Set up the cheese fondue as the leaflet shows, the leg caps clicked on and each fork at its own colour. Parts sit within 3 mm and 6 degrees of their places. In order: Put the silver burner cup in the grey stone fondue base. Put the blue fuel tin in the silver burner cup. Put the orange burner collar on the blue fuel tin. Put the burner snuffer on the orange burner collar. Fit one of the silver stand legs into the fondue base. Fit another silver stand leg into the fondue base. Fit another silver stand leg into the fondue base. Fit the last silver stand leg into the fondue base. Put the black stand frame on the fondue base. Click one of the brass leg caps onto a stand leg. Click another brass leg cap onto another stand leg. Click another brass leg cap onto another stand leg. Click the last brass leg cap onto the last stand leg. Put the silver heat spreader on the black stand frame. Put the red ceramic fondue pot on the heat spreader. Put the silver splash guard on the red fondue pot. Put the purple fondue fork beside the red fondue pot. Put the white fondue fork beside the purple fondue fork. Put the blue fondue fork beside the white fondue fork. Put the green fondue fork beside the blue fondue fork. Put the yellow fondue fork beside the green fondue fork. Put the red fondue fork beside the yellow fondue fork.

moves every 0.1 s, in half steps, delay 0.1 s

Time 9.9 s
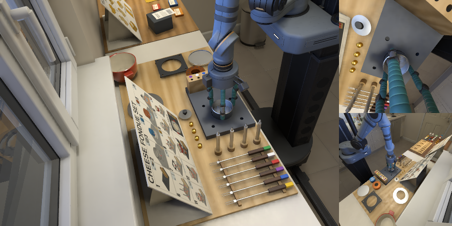C547 R522702436500600500512500599078e534572448

R500510500
R500510500
R500508500
R500508500
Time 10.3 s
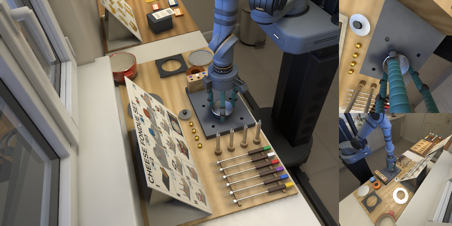C547 R522704436500600500512500599078e533573447

R500506500
hold
hold
R500502500500500500517
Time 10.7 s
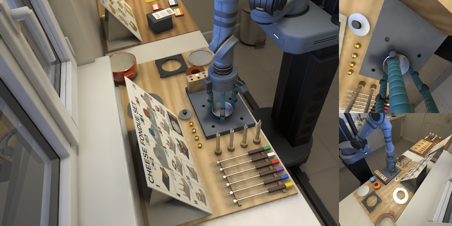C547 R522705436500600500511500599078e532574446

hold
hold
hold
hold
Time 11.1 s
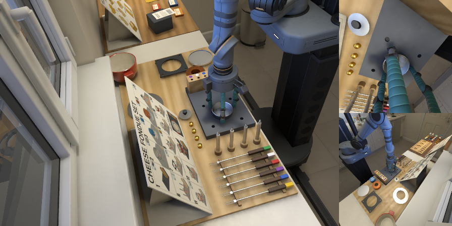C547 R522705436500600500511500599095e532574446

hold
R500492500
R500478500
R500468502
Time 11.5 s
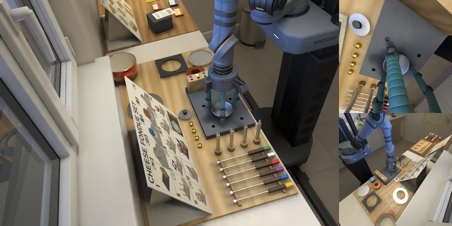C547 R522704436499600500511500599095e532574447

R500466502
R500474500
hold
hold
